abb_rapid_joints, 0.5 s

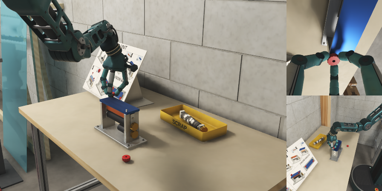R joints -20 40 60 -23 -80 -129, 581 164 151, -15 9 -98, -84 50 18, 23, tips 0 -21 152, 16 9 152, -17 10 152. Torso joints 810. Base. Camera -306 -620 552, 77 55 -33, 58 -82 0
MoveAbsJ [-20.4,39.6,59.5,-23.0,-80.3,-128.6], vmax, fine, tool0;
g_MoveTo 23.2;
Set_thumb [0.0,-21.1,151.8];
Set_index [16.2,9.4,151.6];
Set_middle [-17.2,9.9,152.2];
Set_torso [810.1];
Set_base [0.0,0.0,0.0];

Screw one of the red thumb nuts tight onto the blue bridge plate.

MoveAbsJ [-20.7,48.2,42.3,-26.5,-104.6,-64.0], vmax, fine, tool0;
g_MoveTo 7.7;
Set_thumb [0.0,-14.1,148.8];
Set_index [8.2,4.4,147.6];
Set_middle [-7.2,3.9,147.2];
